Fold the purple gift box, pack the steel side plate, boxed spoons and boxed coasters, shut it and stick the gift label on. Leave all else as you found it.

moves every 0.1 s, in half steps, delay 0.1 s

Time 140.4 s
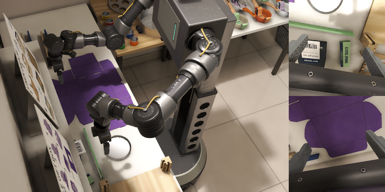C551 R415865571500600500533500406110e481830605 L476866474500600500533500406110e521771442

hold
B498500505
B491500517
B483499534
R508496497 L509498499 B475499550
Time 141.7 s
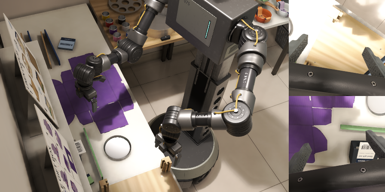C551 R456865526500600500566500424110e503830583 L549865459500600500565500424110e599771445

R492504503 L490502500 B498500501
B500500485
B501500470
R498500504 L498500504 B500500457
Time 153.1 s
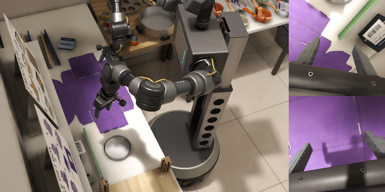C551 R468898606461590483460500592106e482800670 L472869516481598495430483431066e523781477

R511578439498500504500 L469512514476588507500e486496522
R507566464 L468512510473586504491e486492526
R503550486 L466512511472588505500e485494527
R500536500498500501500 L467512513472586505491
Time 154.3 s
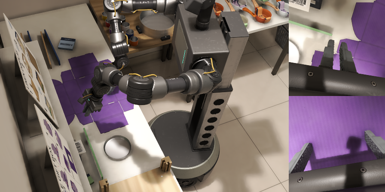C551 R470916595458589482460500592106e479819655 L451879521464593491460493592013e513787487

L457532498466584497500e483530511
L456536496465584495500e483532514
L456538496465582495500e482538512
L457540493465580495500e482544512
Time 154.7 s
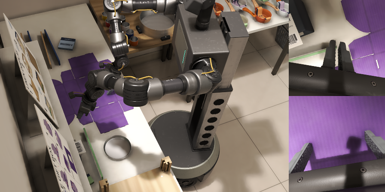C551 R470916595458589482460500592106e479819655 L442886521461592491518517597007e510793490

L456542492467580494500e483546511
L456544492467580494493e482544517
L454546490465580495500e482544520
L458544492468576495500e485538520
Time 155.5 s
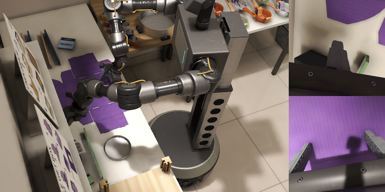C551 R470916595458589482460500592106e479819655 L429899518460591491582540540000e504808496

hold
L497502499500500500500
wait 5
L497504499
hold
hold
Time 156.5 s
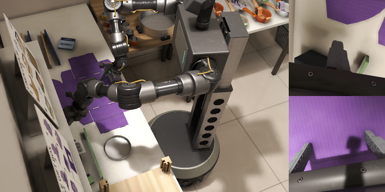C551 R470916595458589482460500592106e479819655 L429899518460591491582540540000e504808496

hold
R500516500 L485532503496500498500
R500520500 L473564506493500493500e478560549
R500524500 L465584509490502490500e472584572
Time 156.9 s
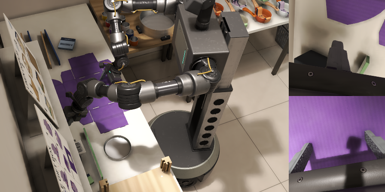C551 R470916595458589482460500592106e479819655 L428901518460591490582541540000e503809498

R500526500 L464582508490500490500e477582583
Re500514493 L475560505e488554564
R500528500 L486534505e494530531
L489512505
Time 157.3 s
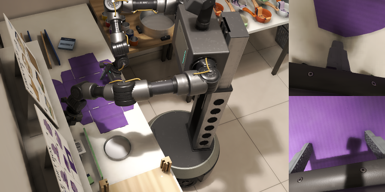C551 R470916595457588481460500592106e479819655 L423916520466593485585537537000e498825512

L492510510
L490504514
L490502514
L491494511
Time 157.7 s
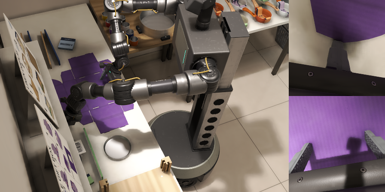C551 R470916595457588481460500592106e479819655 L422917522465593485585538538000e498826515

L491484511
L492474513
L491468516
L489464522
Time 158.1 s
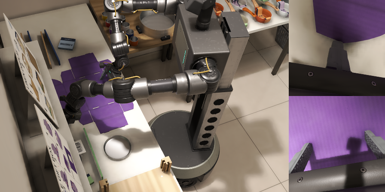C551 R470916595457588482461500592106e479819655 L421914522466593484585538538000e498824516

L485462527
L482464534
L483468536
L485482527
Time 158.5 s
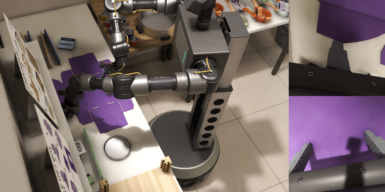C551 R470916595457588482461500592106e479819655 L420906526466592484585538538000e497819519

hold
hold
hold
L504522478521502498500
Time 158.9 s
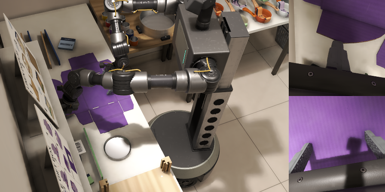C551 R470916595457588482461500592106e479819655 L418903529465592484585538538000e497818522

L511538456542504498500
L514562449560506495500
L506568467567508498500
L497552502562510499500
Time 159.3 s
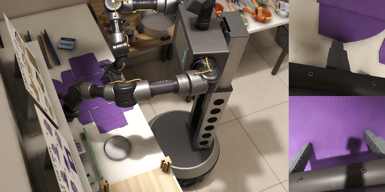C551 R470916595457588482461500592106e480819655 L421909523467594507586527543000e500822505

L488522532553510500500
L486504553547508504500
L488504557542506508500
L492508559538502513500
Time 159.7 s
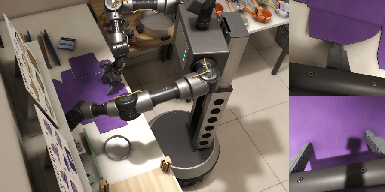C551 R470916595457588482461500592106e480819654 L420914527468584543589510545000e503834500

L493506558535498515500
L497506560531496517500
L500496556528496517500
L514476546526496516500
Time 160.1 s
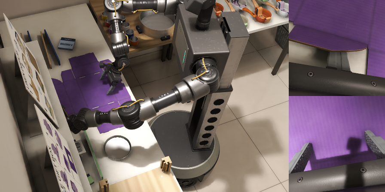C551 R470916595457588482461500592106e480819654 L419915538460568562588508547000e507842494

R496502501500500500500 L496506491495502496500
hold
R494502502500500500500
R494502502
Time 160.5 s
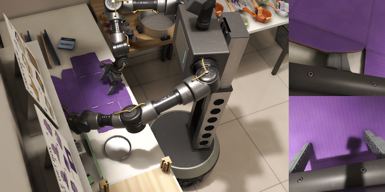C551 R470916595457589482461500592105e480819654 L419915540459566563587509548000e508844493

hold
hold
R501510502500500500497
R501516502500500500497 L500500500
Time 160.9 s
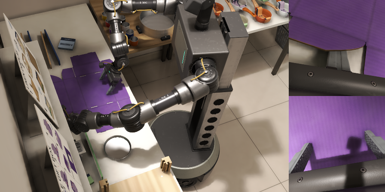C551 R470916595457589482462500592106e479819654 L419915539459566563587508548000e508843493

R501522502
R501528502
R501530502
hold
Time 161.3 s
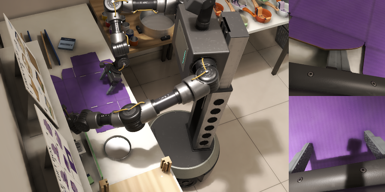C551 R470916595456588481462500592104e479819655 L419915539459566563587508548000e508843493

hold
hold
hold
L496500491495500496500
L495498486494500495500
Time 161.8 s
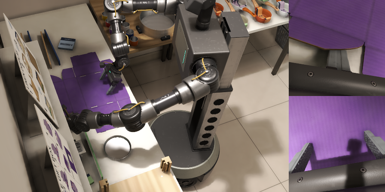C551 R470916595455587481462500592104e479819655 L420915539459566563587508548000e508843493

L496498508504498502500
L500500536517496510500
L514480541523496513500
L528452537523498513500
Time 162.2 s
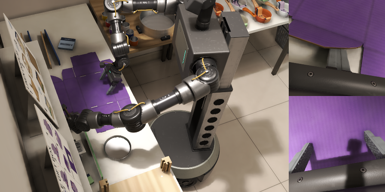C551 R470916595455587481462500592104e479819655 L420914541457564564586509550000e509844491

L540436533520502508500
L549436537516508501500
L556444539512514497500
L563456539510518493500
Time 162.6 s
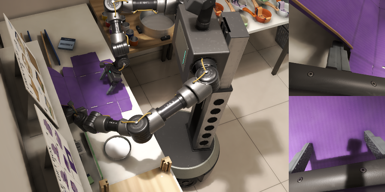C551 R470916595455588482462500592104e479819655 L427903545453553571585508551000e517844478

L570472542509520492500
L574486541505518489500
L576506540498518487500
L575524538491518484500
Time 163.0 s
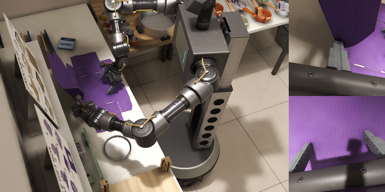C551 R470916595455588481462500592104e479819655 L440895552462551578590502543000e521841471

L573542535481518476500
L566550530472518470500
L551548521471516472500
L540544516473514475500
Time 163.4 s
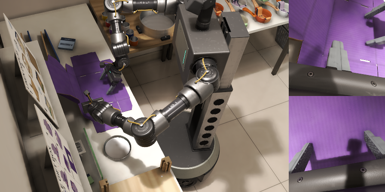C551 R470916595455587481462500592104e480820655 L455901558479563575594493533000e519838472

L530540511479510480500
L517530508485506486500
L488500493500498500500
L455468480514490517500
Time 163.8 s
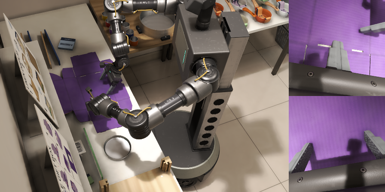C551 R470916595455587481462500592104e480819655 L463908561494575565595484528000e513835479

L432460464520484525500
L425474457518484526500
L425496447513484523500
L437512439509486516500
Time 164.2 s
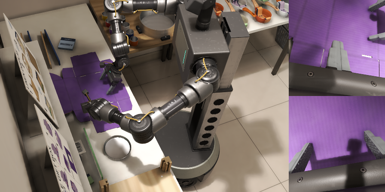C551 R470916595455587481462500592104e479820655 L452902555478566572594494534000e518836473

L456526426
L477528424501496504500
L490522446
hold
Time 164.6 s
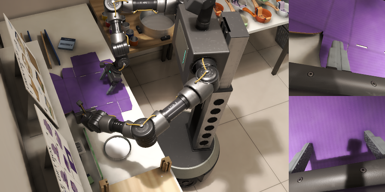C551 R470916595455588481462500592104e479819655 L443905542468562572592500540000e521840470

hold
hold
L496504501
hold
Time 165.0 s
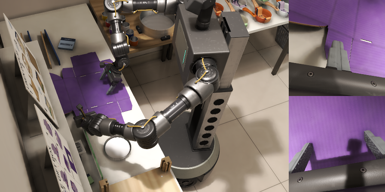C551 R470916595455587481462500592104e479819655 L443906539468562572591501541000e522840469

L493506500
L493506500
hold
hold
L467516484487502495500
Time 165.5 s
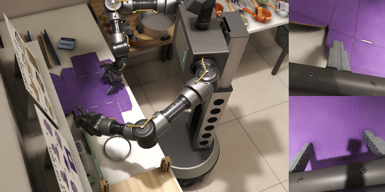C551 R470916595455587481462500592104e480819655 L443906539468562572591501541000e522840470

R500528500 L440528469474504491500
L424530467468504493500
R500526500 L426532473469500494500
L427530482473498496500
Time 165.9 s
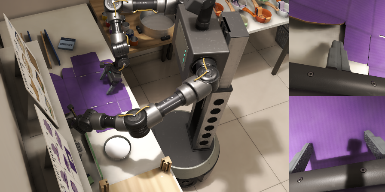C551 R470916595456588482462500592104e480819655 L432910534472573562592503538000e513836480

L428528491480496499500
L436524510495496503500
L446518527507496507500
L463514542520496511500
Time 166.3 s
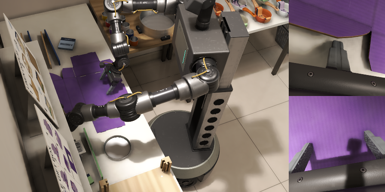C551 R470916595456588482462500592104e480819654 L420915534471578555592507540000e503837501

L476508550523496513500
L486506553527494515500
R500526500 L493500553526492516500
L512478543523494513500
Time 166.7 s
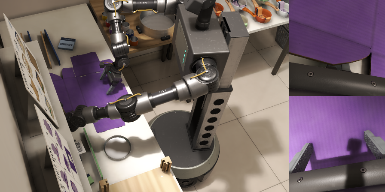C551 R470916595456588482462500592104e479819655 L416915544462565565590508544000e503844506

L529450531523500509500
L544436526519506504500
R500526500 L551438528516510499500
L558444531514514495500
